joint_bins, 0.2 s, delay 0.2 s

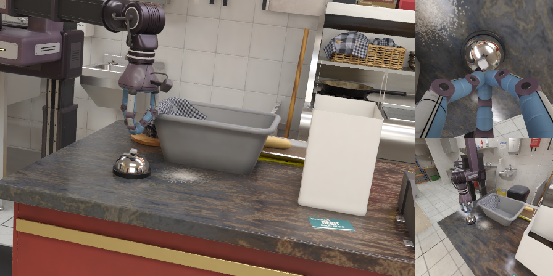R joints -59 187 178 0 -90 119, 465 689 1030, 0 0 -100, 50 -87 0, 0, tips 0 -6 147, 8 4 147, -5 5 148. Torso joints 796. Camera 1630 1087 1335, -95 -19 -25, -22 97 11

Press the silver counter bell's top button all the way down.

128 128 128 128 128 128 0 128 128 128 128 128 128 128 128 128 125
